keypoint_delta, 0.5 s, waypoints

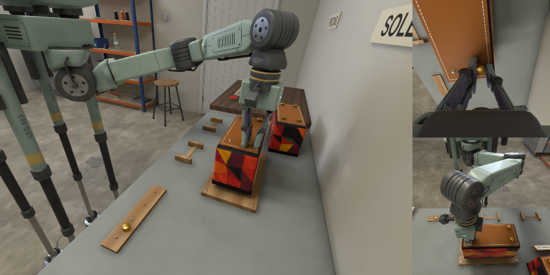R 132 244 431, 0 100 0, 87 0 -50, 16. Base. Camera 1209, 3 49 87, 100 -6 0

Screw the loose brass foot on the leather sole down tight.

R498499500521500498482500501 B500500500
